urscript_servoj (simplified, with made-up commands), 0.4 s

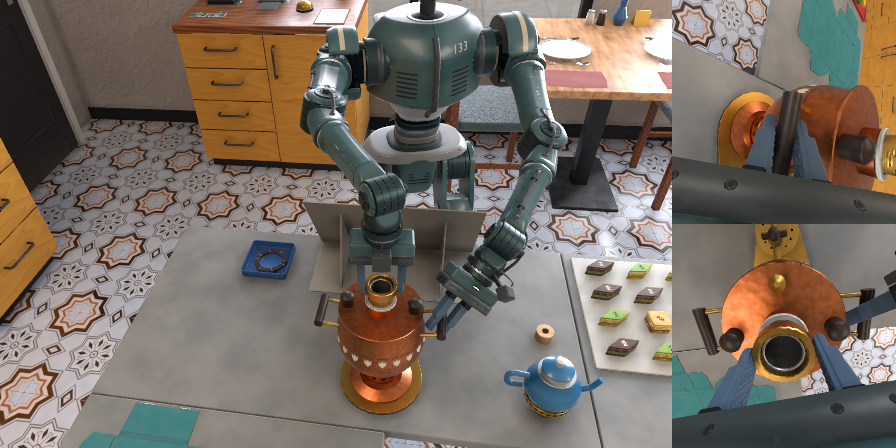R joints 97 13 -104 32 -77 89 -153, 646 -202 298, 0 -1 -100, 15 99 -1, 59. L joints 73 -2 -79 34 100 -39 -164, 676 -98 199, 38 -66 -65, -21 -75 63, 18. Torso joints 456. Base. Camera 1319 -301 1024, -76 3 -64, 8 100 -5
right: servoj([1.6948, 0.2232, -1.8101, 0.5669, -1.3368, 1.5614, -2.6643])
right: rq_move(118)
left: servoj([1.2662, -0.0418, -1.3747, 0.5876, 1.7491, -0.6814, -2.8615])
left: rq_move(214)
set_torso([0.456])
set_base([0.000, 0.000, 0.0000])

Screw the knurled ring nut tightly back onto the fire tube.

right: servoj([1.6664, 0.2285, -1.8128, 0.5793, -1.3448, 1.5305, -2.6579])
right: rq_move(141)
left: servoj([1.2615, -0.0411, -1.3743, 0.5876, 1.7498, -0.6812, -2.8713])
left: rq_move(255)
set_base([0.000, 0.000, -0.0001])
